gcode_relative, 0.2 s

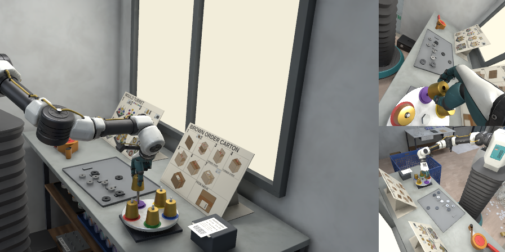R 354 -523 159, 0 0 -100, 50 87 0, 33, tips 16 23 124, 25 70 126, 5 70 125, -10 43 56, -22 42 51. Base. Camera -594 -1502 827, 74 59 -31, 64 -77 7

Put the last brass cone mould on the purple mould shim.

G91 G1 X0.3 Y0.4 Z-16.3 A0.0 B0.0 C0.0 S18.1
